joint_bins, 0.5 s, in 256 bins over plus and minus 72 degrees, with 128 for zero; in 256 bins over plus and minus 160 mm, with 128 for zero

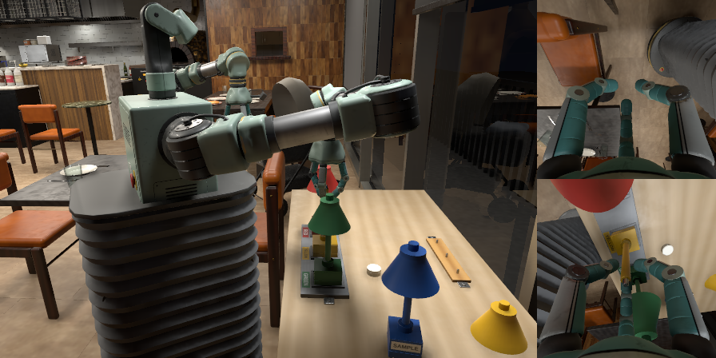R joints 105 36 -98 123 -111 101 -49, 398 -134 193, 0 0 -100, 23 -97 0, 25, tips 0 -21 146, 18 10 147, -18 10 146. L joints 126 74 -103 121 -117 130 -90, 354 379 288, 0 0 -100, -2 -100 0, 29, tips 0 23 146, 20 -11 146, -19 -11 146. Torso joints 334. Base. Camera -130 -935 559, 39 86 -32, 91 -42 -3

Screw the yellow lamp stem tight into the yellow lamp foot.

135 127 119 128 135 118 27 45 128 128 128 128 128 128 128 128 128 128 128 128 128 128 128 128 52 128 128 128 128 128 128 128 128 128 128 128 128 128
